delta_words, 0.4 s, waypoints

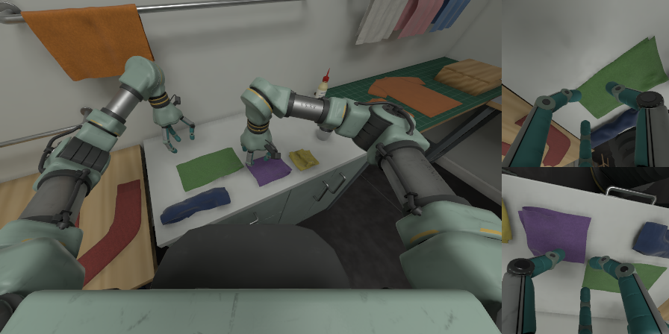R 13 446 388, -5 99 9, -99 -4 -10, 59, tips 0 -43 147, 13 8 147, -47 27 147. L -270 447 482, 10 99 -5, 93 -7 36, 59, tips 0 43 147, 13 -8 147, -47 -27 147. Base. Head 0 52. Camera 974, 0 79 62, 100 -1 0

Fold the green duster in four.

R right 4 down 1 away 1 tipaway 0t500500500i500500500m500500500 L right 4 up 1 away 1 tipaway 0 open 1t500500500i500500500m500500500 B500499500
